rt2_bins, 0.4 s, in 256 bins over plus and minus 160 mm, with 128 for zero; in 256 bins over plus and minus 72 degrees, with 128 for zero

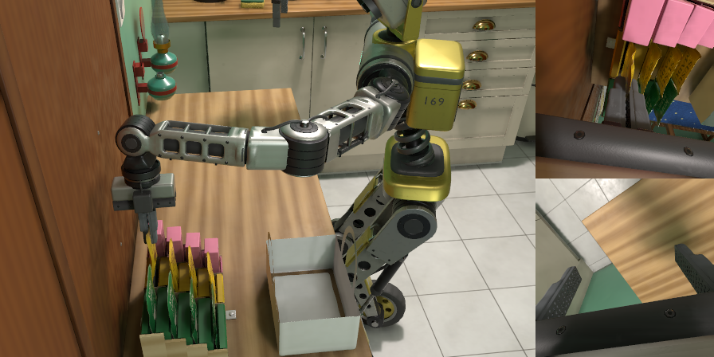R 380 -349 308, 0 0 -100, 0 100 0, 110. L 455 567 206, -5 14 -99, -95 -31 0, 2. Base. Camera 61 1336 949, 17 -79 -59, -98 -21 0

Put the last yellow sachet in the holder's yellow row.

0 128 128 128 128 128 128 0 127 128 112 122 125 128 245 128 128 128
